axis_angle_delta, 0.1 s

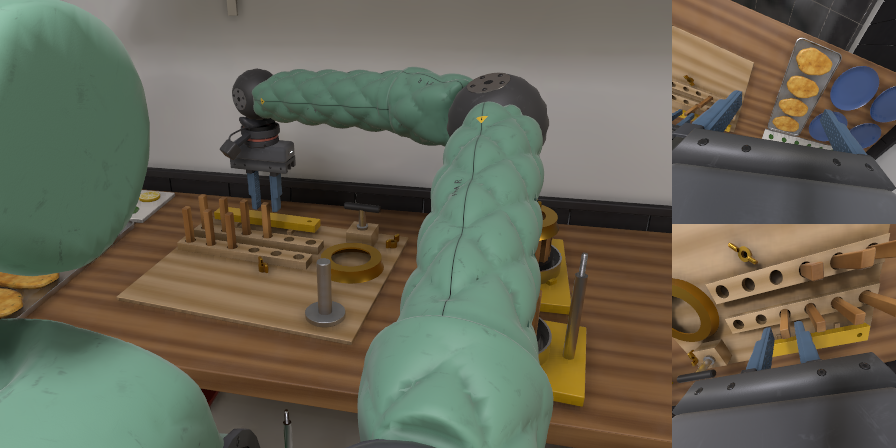R 926 58 95, 0 0 -100, 19 98 0, 30. L 696 377 316, 0 0 -100, 0 100 0, 110. Camera -158 -247 582, 89 14 -43, 15 -99 -2

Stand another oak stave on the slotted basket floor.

right position: 0.0 0.1 -0.1; gripper: 0.0
left position: 0.0 0.0 0.0; rotation: 0.89 -0.23 0.38 0.1
